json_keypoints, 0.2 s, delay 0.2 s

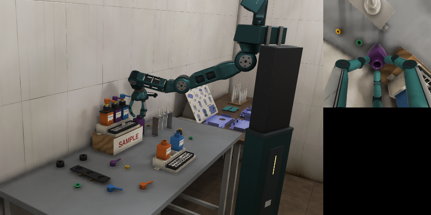R 546 315 123, 0 0 -100, -53 85 0, 42, tips 0 -29 152, 25 15 152, -25 15 153. Base. Camera -990 1330 702, 76 -59 -28, -59 -80 6
{"arm": {"points": [545.9, 315.3, 243.4, 562.2, 288.9, 123.5, 529.9, 341.3, 123.4], "thumb": [0.0, -29.1, 152.1], "index": [25.2, 14.6, 152.4], "middle": [-25.1, 14.5, 152.5]}, "base": [0.0, 0.0, 0.000]}

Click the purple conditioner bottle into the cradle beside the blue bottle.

{"arm": {"points": [545.6, 315.4, 238.0, 560.8, 291.2, 118.1, 531.1, 339.4, 118.0], "thumb": [0.0, -26.1, 152.1], "index": [22.3, 13.1, 152.3], "middle": [-21.6, 12.5, 152.5]}, "base": [0.2, 0.0, 0.000]}
